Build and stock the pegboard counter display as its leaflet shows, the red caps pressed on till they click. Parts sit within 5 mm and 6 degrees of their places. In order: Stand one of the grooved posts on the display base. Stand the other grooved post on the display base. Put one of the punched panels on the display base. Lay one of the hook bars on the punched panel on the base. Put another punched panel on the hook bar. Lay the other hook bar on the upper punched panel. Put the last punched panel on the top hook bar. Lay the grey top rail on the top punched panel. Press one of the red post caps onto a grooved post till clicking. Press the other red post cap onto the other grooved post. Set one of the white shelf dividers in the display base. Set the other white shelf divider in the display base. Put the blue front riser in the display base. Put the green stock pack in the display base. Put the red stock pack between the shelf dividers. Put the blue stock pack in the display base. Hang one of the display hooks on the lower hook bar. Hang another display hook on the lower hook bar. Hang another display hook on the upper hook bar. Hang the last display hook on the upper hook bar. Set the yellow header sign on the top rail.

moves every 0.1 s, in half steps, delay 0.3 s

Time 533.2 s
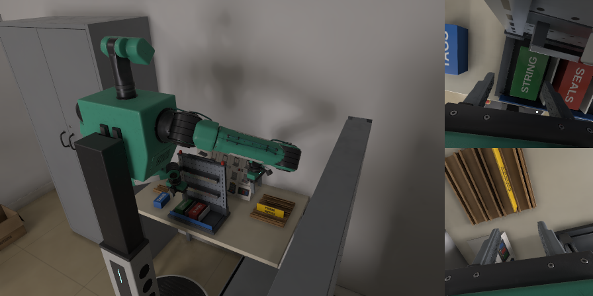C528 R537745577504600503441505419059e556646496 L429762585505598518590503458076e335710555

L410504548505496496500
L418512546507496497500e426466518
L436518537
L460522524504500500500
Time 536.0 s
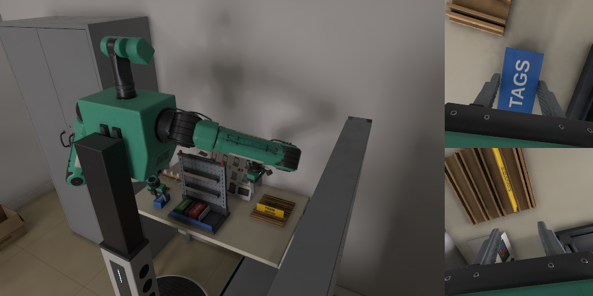C528 R537745577504600503441505419059e556646495 L396779608511597524592499462058e307701560

hold
hold
hold
L499492498
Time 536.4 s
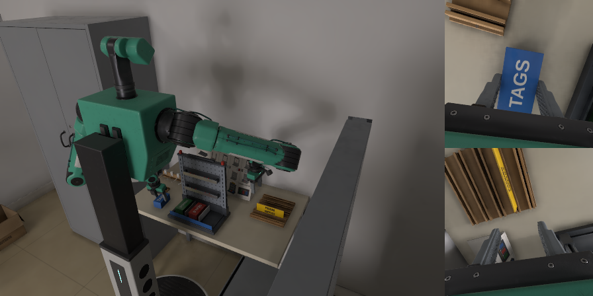C528 R537745576504600503441505419059e556646496 L396779608511597524592499462054e307701561

L499480498
L497472499
L497468499
L497476499
L499488498
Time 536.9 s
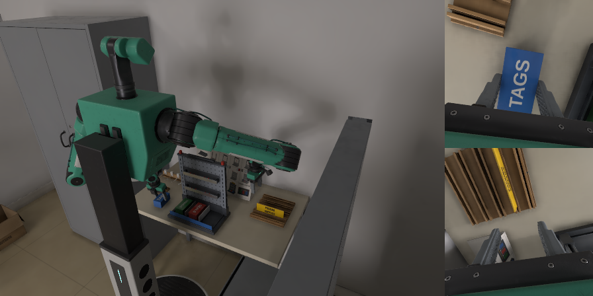C528 R537745577504600503441505419059e556646496 L396778608511597524592499462054e307701561

hold
hold
hold
L499484498
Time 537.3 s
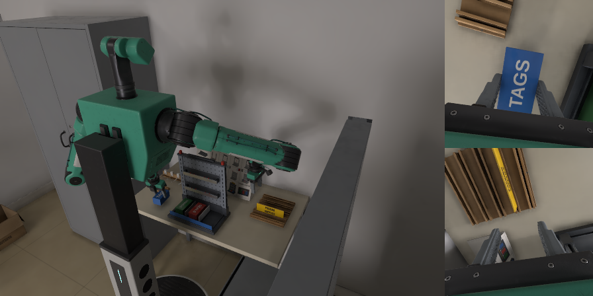C528 R537745576504600503441505419059e556646495 L396772608511597524592499462054e305700561

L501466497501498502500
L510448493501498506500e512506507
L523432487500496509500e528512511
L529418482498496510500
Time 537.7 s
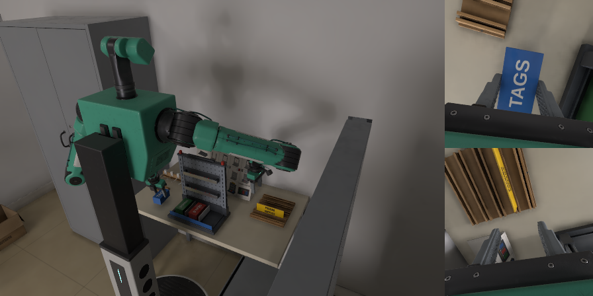C528 R537745577504600503441505419059e556646495 L396770607511597524592499462054e305700561

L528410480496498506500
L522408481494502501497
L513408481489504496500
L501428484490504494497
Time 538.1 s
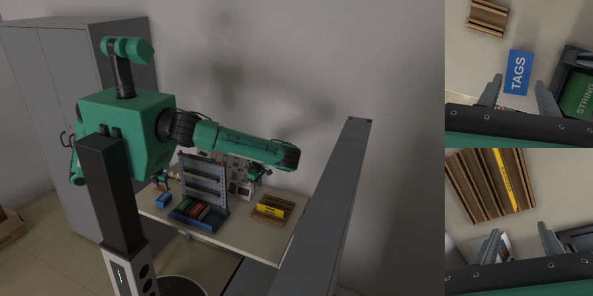C528 R537745577504600503441505419059e556646496 L401755605504597523593504464052e310702562

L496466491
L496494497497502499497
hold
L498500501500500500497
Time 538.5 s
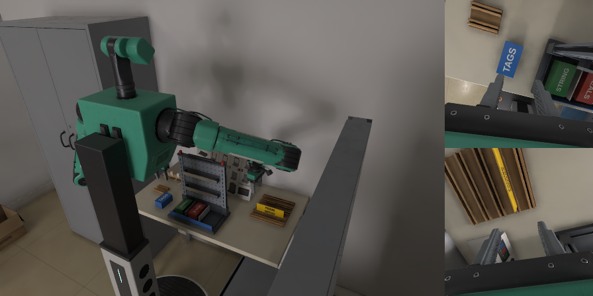C528 R537745576504600503441505419059e556646496 L404738601507598518592500462047e313703564

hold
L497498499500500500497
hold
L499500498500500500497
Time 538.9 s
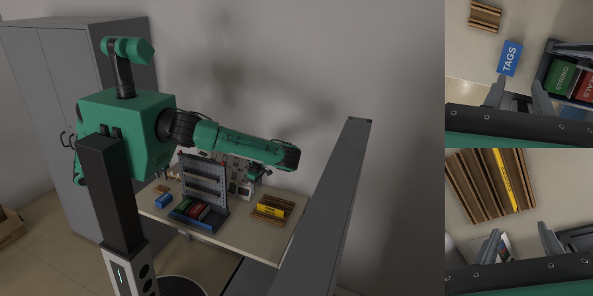C528 R537745576504600503441505419059e556646495 L404738601508598516592499461041e313703564

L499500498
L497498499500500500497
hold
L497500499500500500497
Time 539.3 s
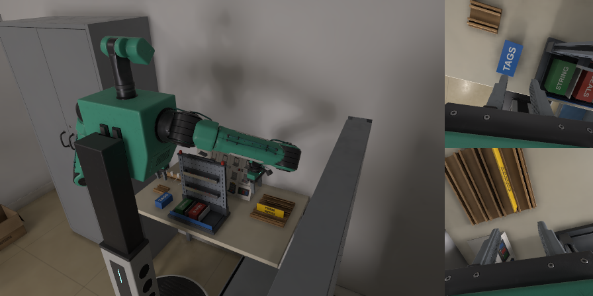C528 R537745576504600503441505419059e556646495 L404738601507598516592500461035e313703564

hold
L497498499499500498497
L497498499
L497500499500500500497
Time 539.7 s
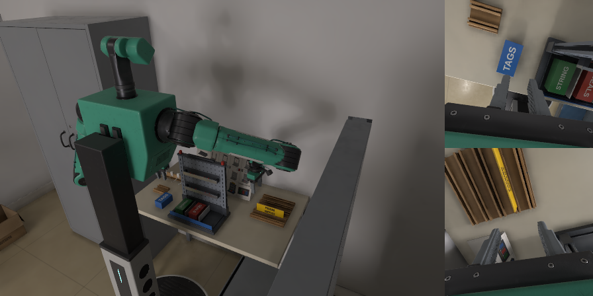C528 R537745576504600503441505419059e556646495 L404738601507598516592500461029e313703564

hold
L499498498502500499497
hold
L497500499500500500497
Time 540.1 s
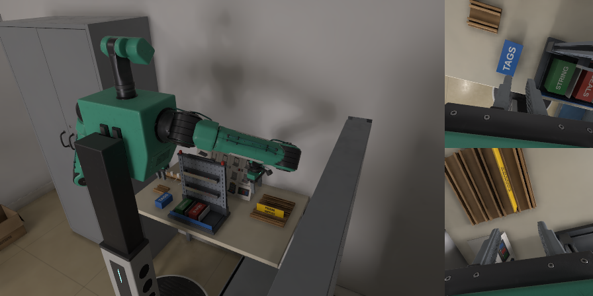C528 R537745576504600503441505419059e556646495 L404738601508598516592499461023e313703564

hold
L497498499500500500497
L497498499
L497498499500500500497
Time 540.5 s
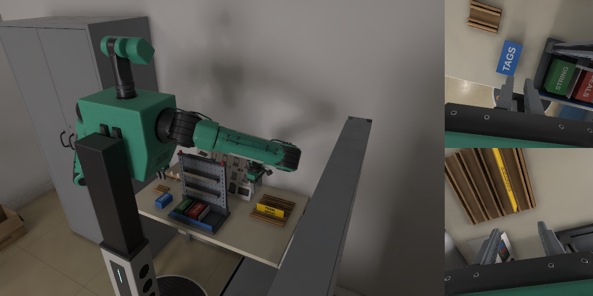C528 R537745576504600503441505419059e556646496 L404738601508598516592499461017e313703564

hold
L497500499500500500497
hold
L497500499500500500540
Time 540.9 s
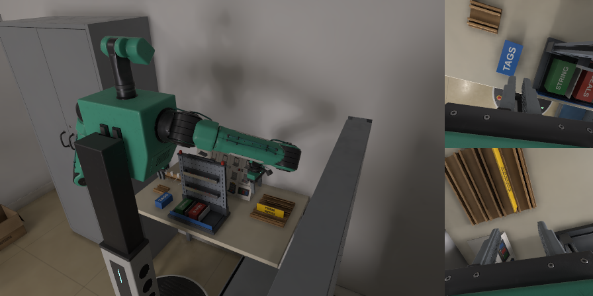C528 R537745576504600503441505419059e556646496 L404737601508598516592499461011e313703564

L496510500502502499540
L491526504502504499540
L484552508503508496536
L480576510505512496500
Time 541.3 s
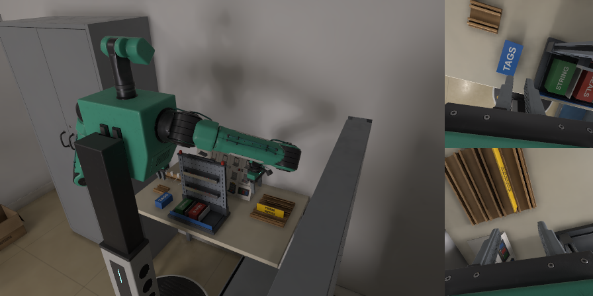C528 R537745576504600503441505419059e556646496 L404738601508598517592500461029e313703564

L477586511507514497500
L475586512509514496500
L481572511507512497500
L489550505504508498500
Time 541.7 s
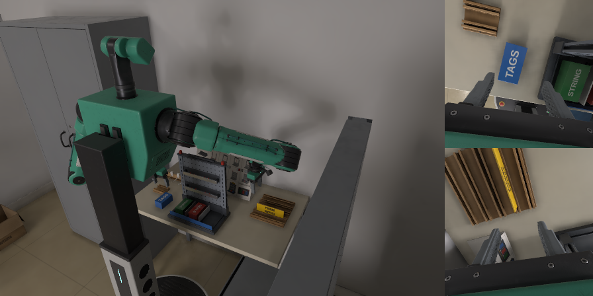C528 R537745576504600503441505419059e556646496 L401751603510598519589499454076e308701563

L496526502
L498508501
hold
hold
